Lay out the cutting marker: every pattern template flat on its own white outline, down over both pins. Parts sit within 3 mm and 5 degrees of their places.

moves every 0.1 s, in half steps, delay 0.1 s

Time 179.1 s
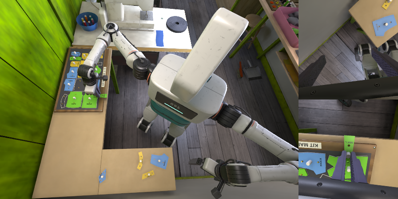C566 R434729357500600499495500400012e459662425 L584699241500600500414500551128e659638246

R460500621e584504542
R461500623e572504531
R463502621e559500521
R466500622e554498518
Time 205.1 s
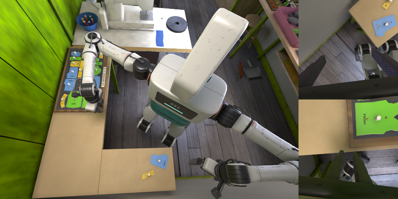C566 R446727322499600501519499598026e433660392 L584699241500600500414500551128e659638246

R580500405e460490373 Le500500500
R583500409e473484367
R587498410
R591500415
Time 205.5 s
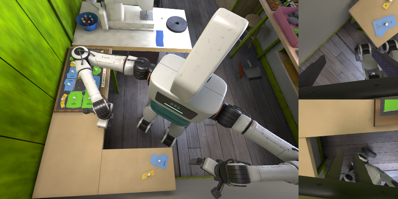C566 R461727304499600501519500598026e427658370 L584699241500600500414500551128e659638246

R592500417
R594500420
R599500421
R600500423e552494377
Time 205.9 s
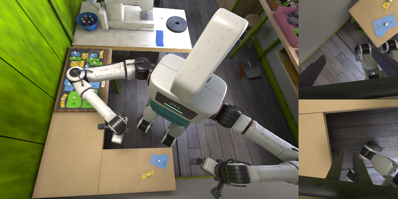C566 R482727286499600501519499598026e430658339 L584699241500600500414500551128e659638246

R601500427e561492388 Le500500500
R602500429
R603500433
R607498435
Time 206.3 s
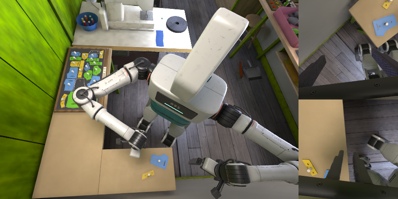C566 R504727269499600501519499598026e444657313 L584699241500600500414500551128e659638246

R602504442
R590510449
R573522460
R558534470
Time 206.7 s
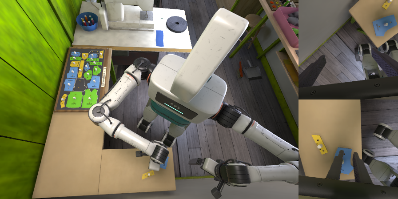C566 R526728257499600501519499598026e463658296 L584699241500600500414500551128e659638246

R538542479
R521546488
R511546494
R503542497499500498500
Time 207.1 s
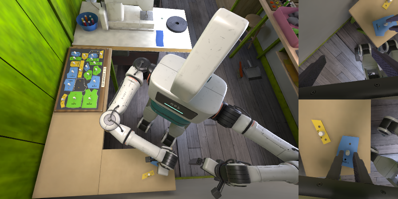C566 R536737252499600501519500598026e472663291 L584699241500600500414500551128e659638246

R500530500
hold
R500502500
hold
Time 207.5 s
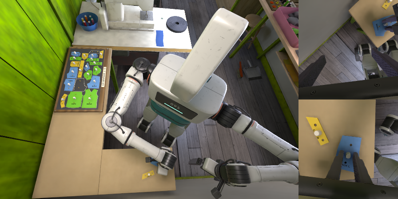C566 R536743252500600500519500598026e473666291 L584699241500600500414500551128e659638246

hold
R499500498500500500483
hold
R500500500
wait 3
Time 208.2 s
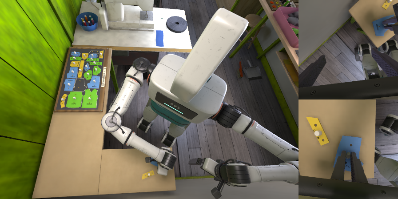C566 R536743252500600500519500598013e473666291 L584699241500600500414500551128e659638246

R500498500
R500496500500500500497
R498482501500500500497
R494460502500500500497
R482448510500504500497
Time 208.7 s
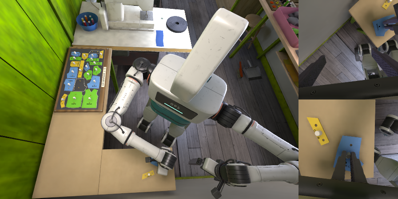C566 R536741252500600500519500598012e472665291 L584699241500600500414500551128e659638246

R464448519500508500505
R444458533500512500500
R423472545501516502500
R408486555503518500500
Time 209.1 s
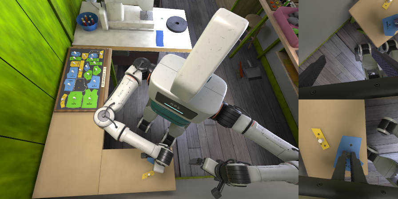C566 R528731256500600499525501597012e464659295 L584699241500600500414500551128e659638246

R399496563502522499500
R394500567502522499500
R395500568501522502500
R398502571503524503500e430492604
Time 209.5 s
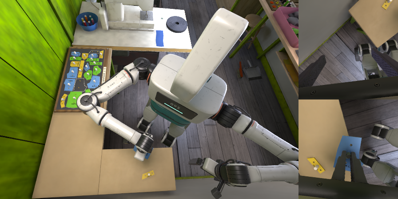C566 R507729269501600499539501592012e444658312 L584699241500600500414500551128e659638246

R396502572503524500500e441492614
R398500574503522500500
R399500578501522502500
R401500579501522502500
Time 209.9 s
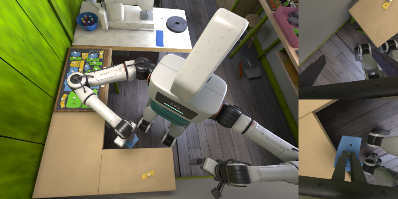C566 R484729285501600500555500583012e430658338 L584699241500600500414500551128e659638246

R401502579503522500500
R403502580503522500500
R405500583501524502500
R407500585501524502500
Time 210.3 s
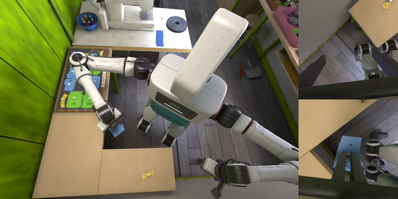C566 R463729302501600500568500573012e427659369 L584699241500600500414500551128e659638246

R409500585501522502500
R411500587501522502500
R410500589501524502500
R412500591501524502500
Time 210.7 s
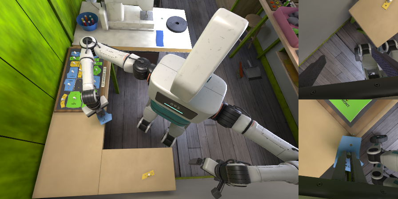C566 R443729321500600500580500560012e435660396 L584699241500600500414500551128e659638246

R414500591501522502500e551510572 Le500498500
R417500591501522502500
R419500593501522502500
R418500596501522502500
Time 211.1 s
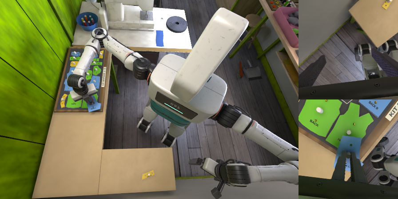C566 R424729342500600499589500545012e447662413 L584699241500600500414500551128e659638246

R420498597501522502500e533504530
R425500595501522502500e526508522
R433504586501520502500e517504514
R445508574501518502500e508498506
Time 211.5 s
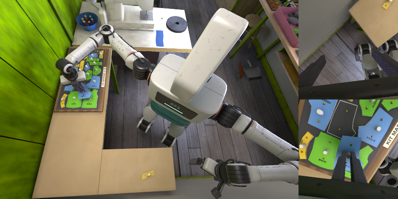C566 R406729363501600499596500529012e454663421 L584699241500600500414500551128e659638246

R456512560501514502500e507502505
R467514545501510502500
R477516529501506502500
R486518517501504502500
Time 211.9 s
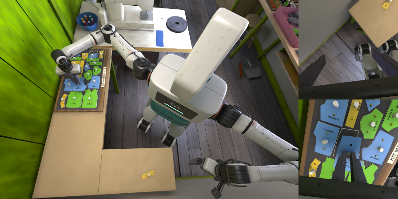C566 R396731377500600500598500518012e456663422 L584699241500600500414500551128e659637246

R492516509
R498510504
hold
R500500500
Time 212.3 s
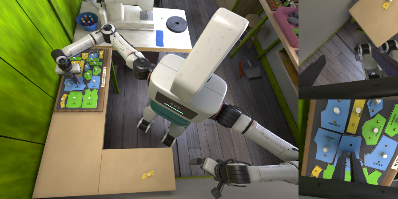C566 R394735379500600500599500517012e456663422 L584699241500600500414500551128e659637246

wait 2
R500506500499502498500
R502512499
R502516499
R500514500
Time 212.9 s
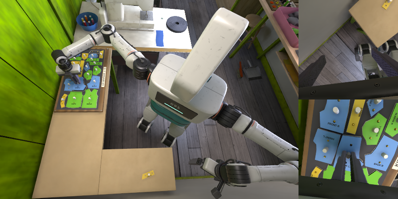C566 R394737379500600500599500516012e456662422 L584699241500600500414500551128e659637246

R498512501
R500512500
hold
hold
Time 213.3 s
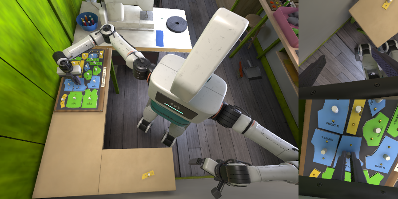C566 R394739380500600500599500516012e456662422 L584699241500600500414500551128e659637246

hold
R500500500500500500514
hold
hold
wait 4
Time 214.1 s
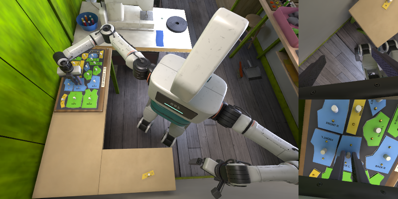C566 R394739379500600500599500516026e456662422 L584699241500600500414500551128e659637246

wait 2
R500498500
R502492499
R506478492
R516468482500498500500
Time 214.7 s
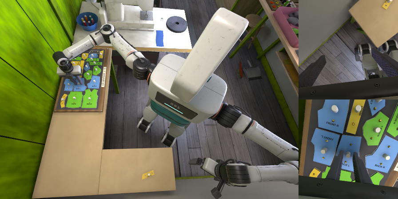C566 R395738379500600500599500516026e456662422 L584699241500600500414500551128e659637246

R534468462500494500500e507506505
R551476442500490500500
R566484423500488500500
R577490411502488499500
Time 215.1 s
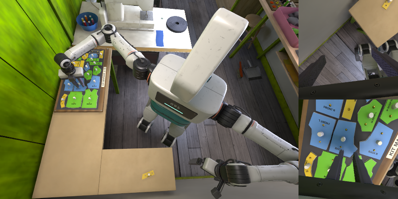C566 R405731367500600500597500522026e456662422 L584699241500600500414500551128e659638246

R580496405500486500500e478498482
R580500405499486498500e471502474
R581500407499486498500e462502464
R580500405499486498500e452496451
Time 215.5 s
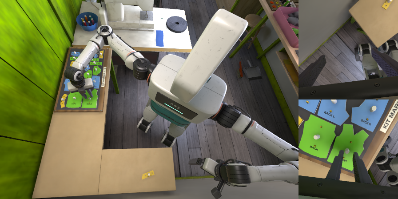C566 R421731349499600500595501531026e452662419 L584699241500600500414500551128e659638246

R580500405499486498500e448494440
R581500407499486498500e443494428
R581500407499486498500
R579500407499486498500
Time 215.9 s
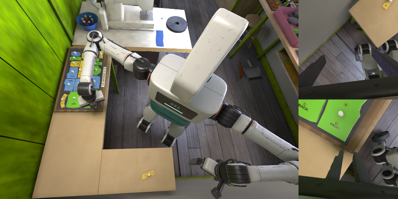C566 R439731328499600501591501541026e440661405 L584699241500600500414500551128e659638246

R579500407499486498500
R581500407499486498500e458490377 Le500500500
R581500407499486498500
R580500405499488498500
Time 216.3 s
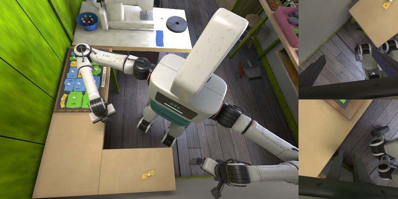C566 R456731307499600501586500551026e429660380 L584699241500600500414500551128e659638246

R580500405499488498500
R580500405499486498500
R581500407499484498500e523496367
R581500407499486498500e535494373
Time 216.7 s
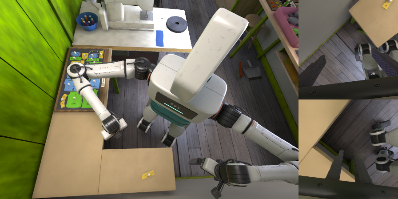C566 R474731287500600501581500559026e428659349 L584699241500600500414500551128e659637246

R580500405497486500500e546498379
R580500405497486500500e555502387
R580500405497486500500e563498397
R580500408499486498500
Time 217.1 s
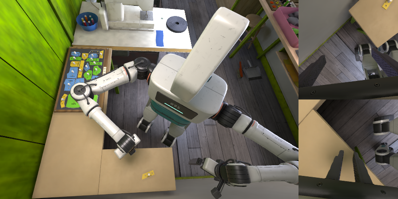C566 R492731266500600501574500567026e438658322 L584699241500600500414500551128e659637246

R579498407499486498500
R579500407497486500500
R571506416497486500500
R561510426497488500500
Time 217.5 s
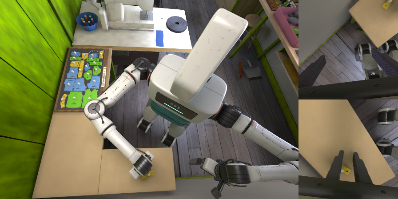C566 R510731246500600501567499575026e455659301 L584699241500600500414500551128e659638246

R545518442497492500500
R533528458497494500500
R518536472
R509538485498498501500
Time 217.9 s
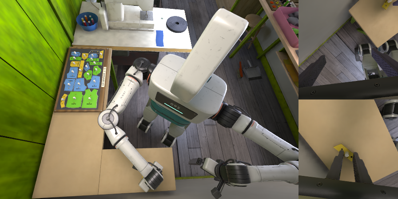C566 R520736235500600501562499578026e470662292 L584699241500600500414500551128e659638246

R502534493
R500528497
R499516498499500498500
hold
